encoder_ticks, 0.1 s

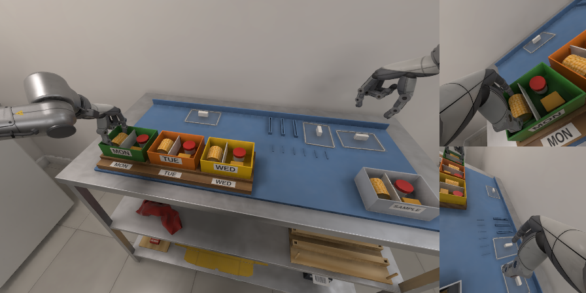R joints 81 98 -68 111 110 -56 -4, 596 -425 216, 0 0 -100, 82 57 0, 36, tips 13 15 134, 16 87 136, 7 47 80, -11 43 71. L joints 71 85 -77 121 63 -49 52, 637 344 83, 0 0 -100, -98 22 0, 37, tips 13 -14 134, 16 -87 136, 7 -47 75, -11 -44 66. Torso joints 632. Base. Head 0 42. Camera 138 0 487, 74 0 -67, 0 -100 0
2967,3164,1270,3306,3296,1407,2007,36,13,15,134,16,87,136,7,47,80,-11,43,71,2856,3020,1167,3420,2766,1493,2639,37,13,-14,134,16,-87,136,7,-47,75,-11,-44,66,632,0,0,2048,2047,2525

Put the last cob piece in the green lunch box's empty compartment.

2967,3164,1270,3306,3296,1408,2007,36,13,15,134,16,87,136,7,47,80,-11,43,71,2880,3029,1179,3422,2805,1473,2620,37,12,-14,134,16,-89,136,7,-47,76,-11,-44,68,632,0,0,2048,2047,2525
